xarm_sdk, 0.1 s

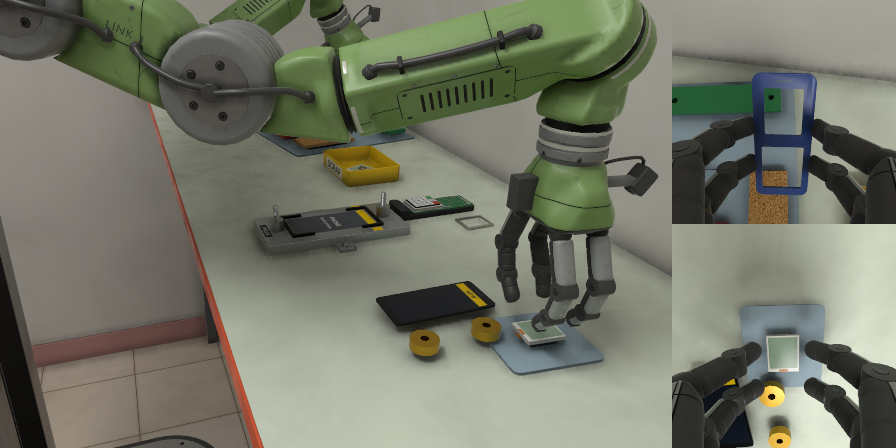R 492 -389 50, 0 0 -100, -10 -100 0, 35, tips 18 -26 147, 18 25 147, -18 26 147, -18 -26 146. L 602 316 115, 52 12 -85, 13 -99 -6, 41, tips 18 28 146, 18 -30 146, -18 -30 146, -18 28 146. Base. Camera 126 -784 353, 32 85 -41, 94 -34 1
right.set_servo_cartesian([492.1, -389.5, 49.6, -179.9, 0.0, -5.5])
right.set_gripper_position(238)
right.move_thumb(18.4, -25.9, 146.7)
right.move_index(18.4, 25.4, 146.6)
right.move_middle(-18.4, 25.5, 146.8)
right.move_ring(-18.4, -25.9, 146.5)
left.set_servo_cartesian([602.0, 315.8, 115.5, -175.9, -31.8, 5.6])
left.set_gripper_position(278)
left.move_thumb(17.7, 27.5, 146.2)
left.move_index(18.4, -29.7, 146.1)
left.move_middle(-18.4, -29.6, 146.1)
left.move_ring(-18.4, 27.5, 146.0)
base.move(0.0, 0.0, 0.0)

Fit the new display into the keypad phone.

right.set_servo_cartesian([491.9, -389.0, 38.9, -179.9, 0.0, -5.5])
right.move_thumb(18.4, -26.2, 147.0)
right.move_index(18.4, 25.3, 146.7)
right.move_middle(-18.4, 25.2, 146.4)
right.move_ring(-18.4, -25.6, 146.5)
left.set_servo_cartesian([602.1, 315.9, 115.4, -176.0, -31.8, 5.6])
left.set_gripper_position(175)
left.move_thumb(17.6, 0.4, 136.1)
left.move_index(19.4, 11.1, 128.1)
left.move_middle(-17.4, 12.2, 126.2)
left.move_ring(-17.4, -10.5, 129.0)
base.move(-0.1, -0.1, 0.0)
